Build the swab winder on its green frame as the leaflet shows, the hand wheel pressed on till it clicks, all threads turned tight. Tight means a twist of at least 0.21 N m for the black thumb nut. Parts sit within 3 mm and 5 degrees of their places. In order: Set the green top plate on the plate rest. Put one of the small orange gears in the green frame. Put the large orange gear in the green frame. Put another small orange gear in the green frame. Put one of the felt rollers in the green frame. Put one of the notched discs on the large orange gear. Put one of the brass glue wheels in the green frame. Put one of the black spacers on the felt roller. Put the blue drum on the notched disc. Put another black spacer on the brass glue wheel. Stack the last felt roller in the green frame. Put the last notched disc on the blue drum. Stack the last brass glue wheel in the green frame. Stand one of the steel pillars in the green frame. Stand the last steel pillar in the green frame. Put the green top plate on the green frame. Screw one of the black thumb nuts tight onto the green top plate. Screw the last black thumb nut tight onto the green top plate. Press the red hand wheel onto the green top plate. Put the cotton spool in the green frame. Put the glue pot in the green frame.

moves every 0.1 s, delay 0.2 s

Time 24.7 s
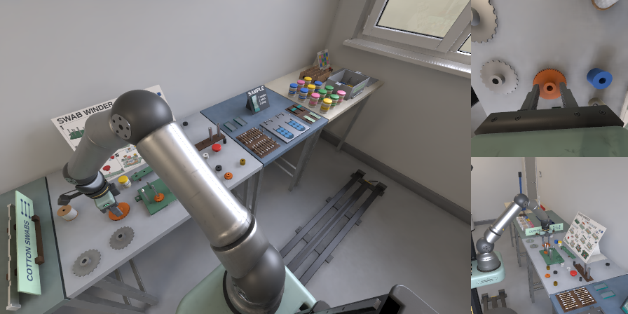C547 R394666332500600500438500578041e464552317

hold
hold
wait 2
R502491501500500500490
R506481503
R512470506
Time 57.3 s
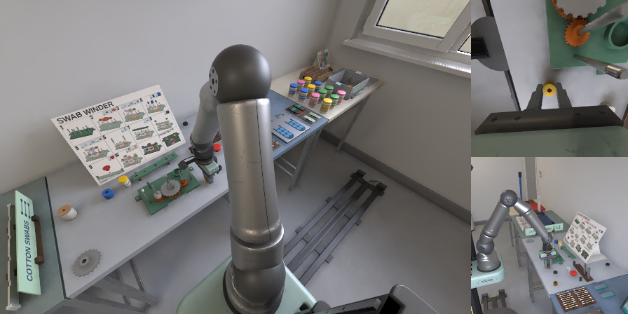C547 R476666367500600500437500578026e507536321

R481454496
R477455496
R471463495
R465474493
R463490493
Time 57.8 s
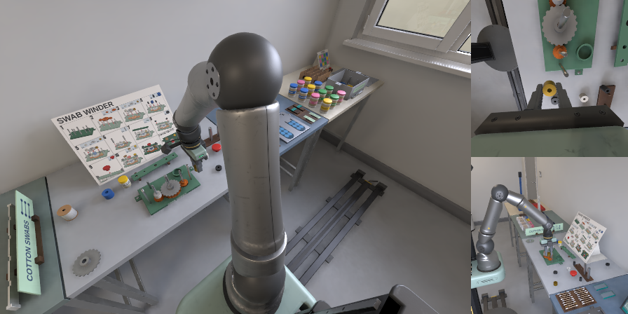C547 R466643365500600500437500578026e508529308

R467504494
R479510496
R492508498
R498504500
hold
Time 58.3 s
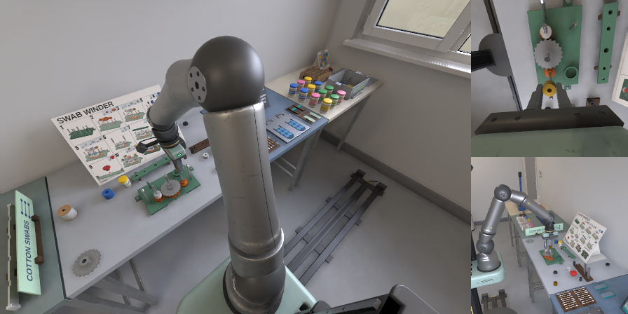C547 R451642362501600500437500578026e502530309

hold
hold
R501504500
R501509500
R500514500
R500519500
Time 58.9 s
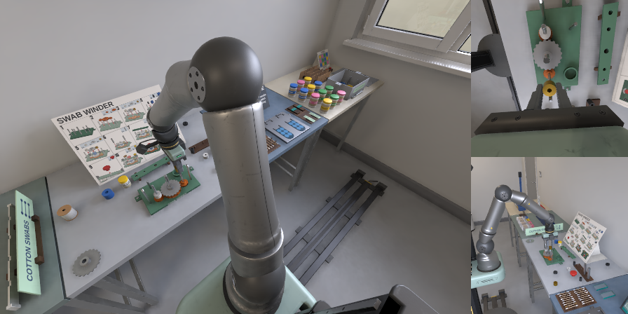C547 R451643362500600500437500578026e502531310

R500528500
R500534500
R500531500
R500522500
R500511500
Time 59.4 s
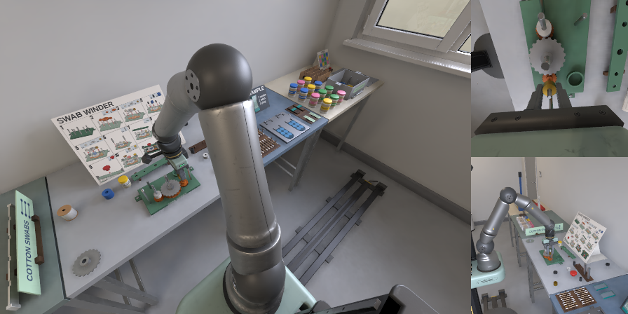C547 R451656362500600500437500578026e498535317

R500504500
hold
hold
R500500500500500501510
R500500500500500501509
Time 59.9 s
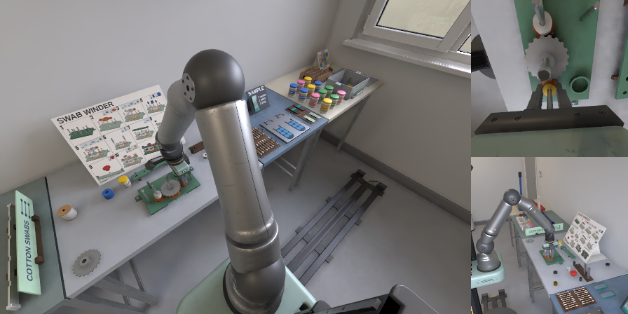C547 R451662362500600500437500578026e496537320

hold
hold
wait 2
R500491500
R500481500
R500468500
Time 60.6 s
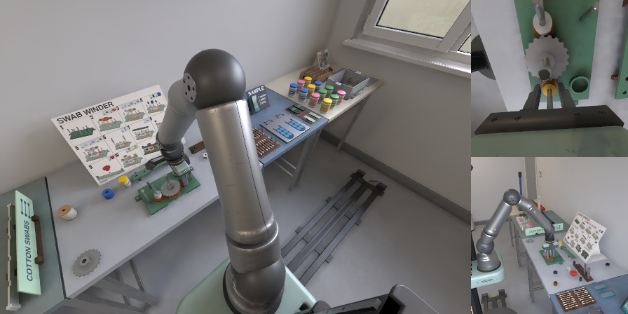C547 R451662362499600500437500578035e497537320

R500459501
R500455502
R501459506
R500473513
R501489521
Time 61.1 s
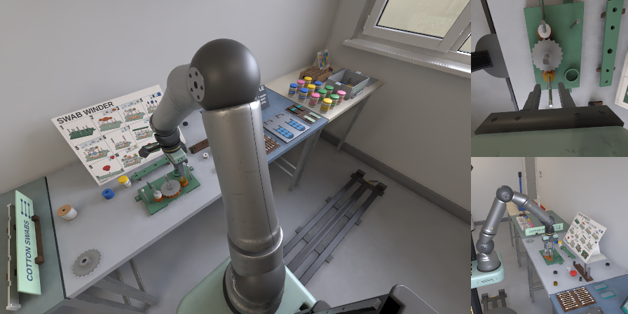C547 R451644363499600500437499578035e502531311

R501506531
R502517538
R501522542e497522538
R502522544
R502522545
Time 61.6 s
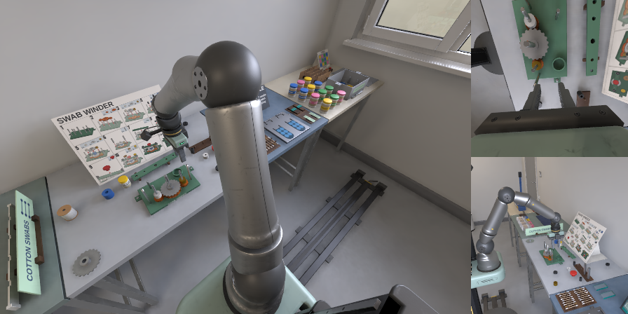C547 R451640376500600500437500578035e502534317

R502521544
R502520542
R502518539
R501514530
R501509520
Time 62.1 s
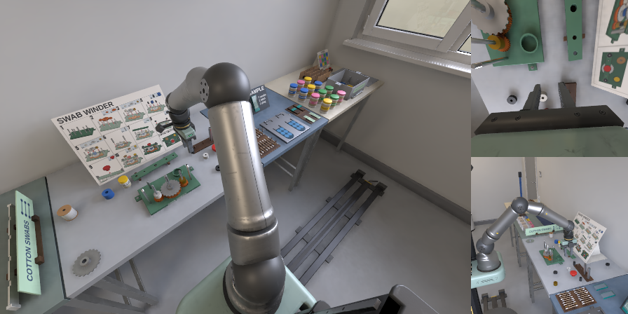C547 R453652400500600500437500578035e500549336

R500504509
R500502502
R500500500
hold
hold
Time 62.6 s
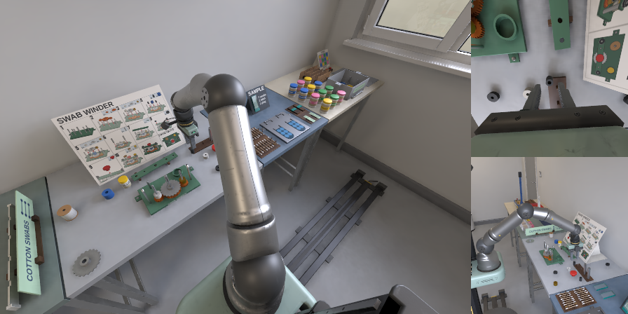C547 R453656409499600500437500578035e499556343

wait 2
R500507500
R500515500
R500520499
R499520499
R499513500
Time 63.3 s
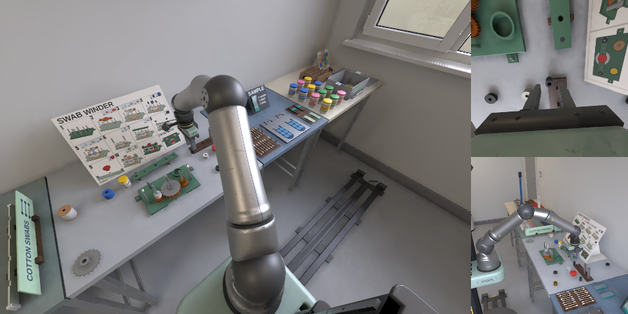C547 R453660409499600500437499578035e498557344

R500506500
R500502500500500499500
R500501500
R500500500500500500500
R501499500500500500476
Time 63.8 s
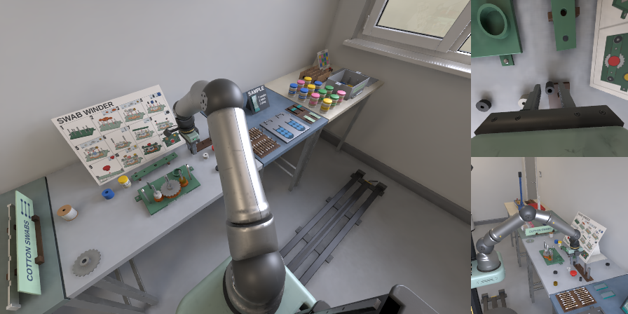C547 R453666409500600500437500578035e497560346

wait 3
R500500500500500500493
hold
hold
R498492495
R496483488
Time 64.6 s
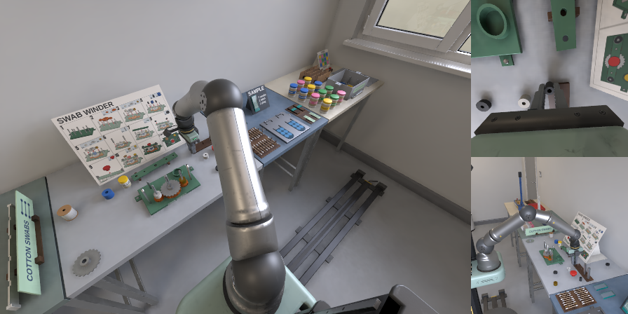C547 R453666409500600500437500578017e497560345

R491477474
R486477462
R483477454
R483479452
R483480453
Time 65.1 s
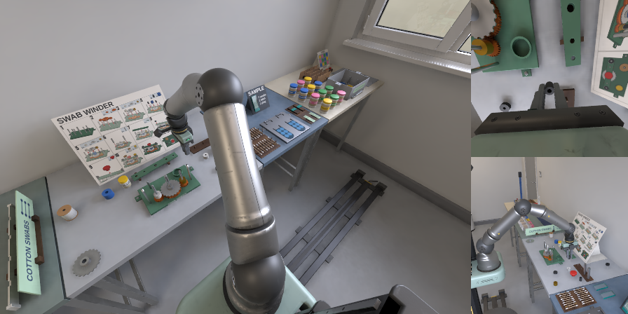C547 R448656396500600500437500578017e497551338

R482480452
R483480452
R483480452
R482482452
R482486452
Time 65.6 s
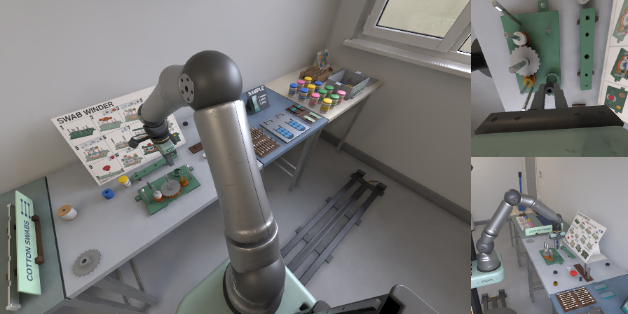C547 R439644370500600500437500578017e495538321

R484493455
R486499461
R491503475
R496504489
hold
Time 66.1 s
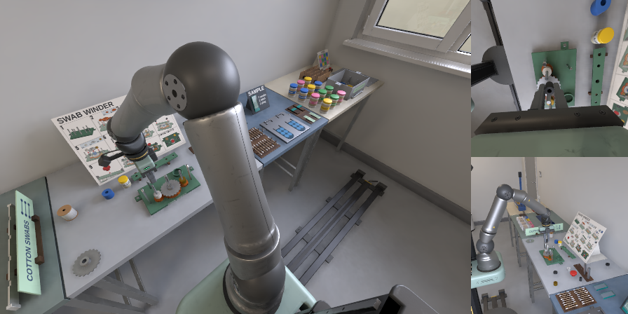C547 R430640346501600500437500578017e494531307

hold
hold
R500504500
R500508500
R500511500
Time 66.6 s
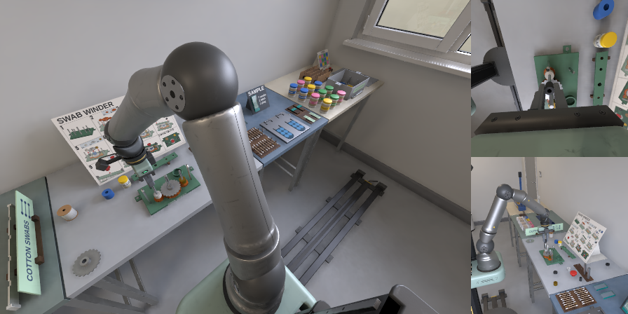C547 R429641345500600500437500578017e493531307

R500513500
R500521500
R500527501
R500525500
R500518500
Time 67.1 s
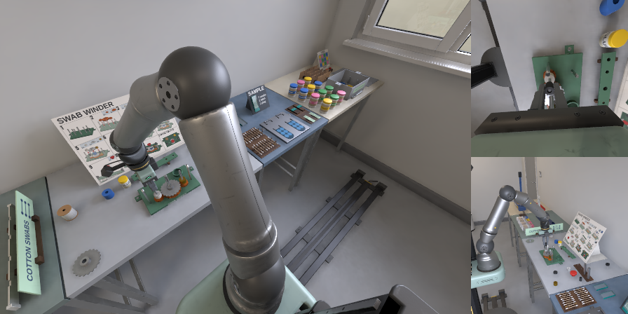C547 R429650345501600500437500578017e491533310

R500509500
R500503500
hold
hold
R500500500500500501510
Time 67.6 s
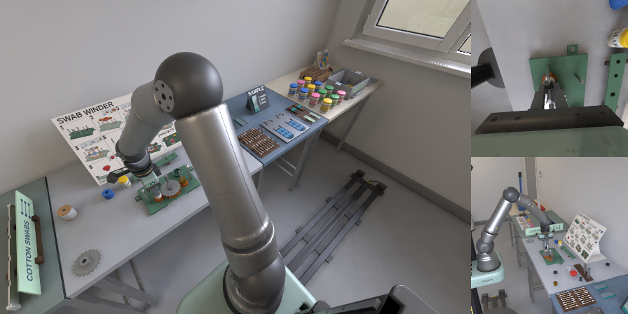C547 R429656345500600500437500578017e488536313

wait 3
R500500500
hold
hold
R500491500
R500481500
R500468500
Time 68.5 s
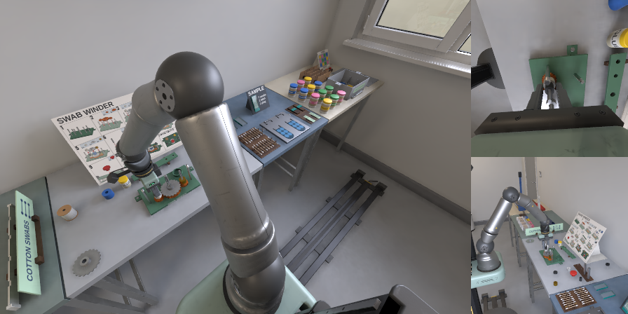C547 R429656345500600500437500578027e488536313

R498461500
R492462500
R485470502500500499526
R475488502
R466505502
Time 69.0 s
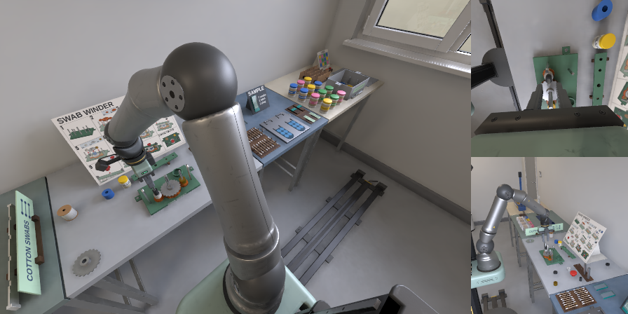C547 R428639345499600500437499578027e493531307

R460516504
R458520504
R456522503
R456523503
R456522504500500501500
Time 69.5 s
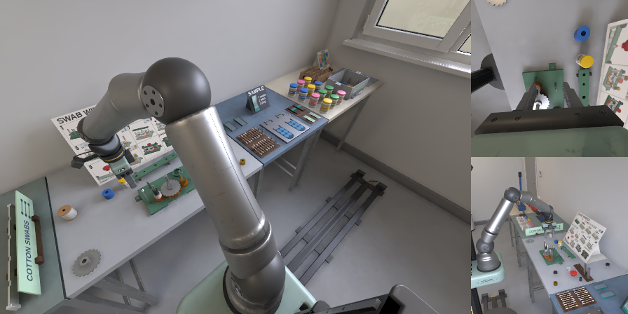C547 R409641347501600500437500578053e481539314

R457522504
R459521504
R461519503
R471514502
R481510501
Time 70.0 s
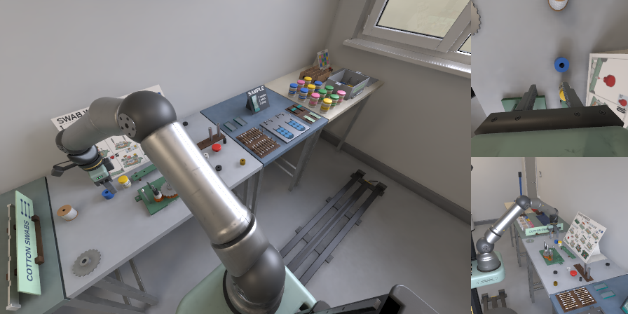C547 R386654349500600500437501578053e463556321

R491504501
hold
hold
hold
hold
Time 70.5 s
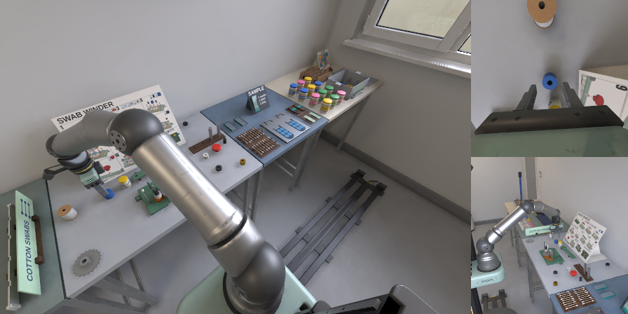C547 R376658349500600500437500578053e455564322

R500508500
R500516501
R500520501
R500518500
R500513499
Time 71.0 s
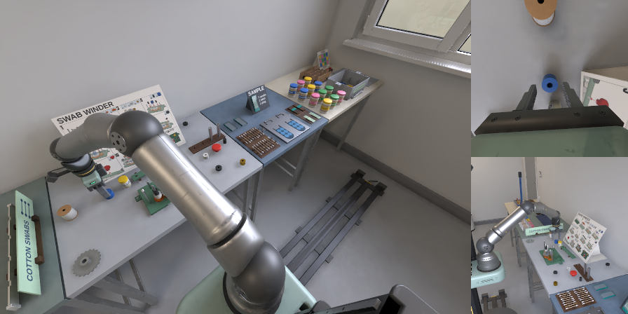C547 R377663350500600500437500578053e455565322

R500507500
hold
hold
R500500500500500500475
hold
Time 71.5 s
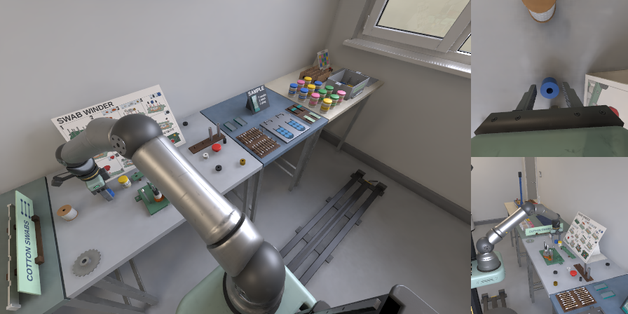C547 R377667350500600500437500578053e453568323

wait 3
R500500500500500500494
hold
hold
R504491500
R511481500
R524475501
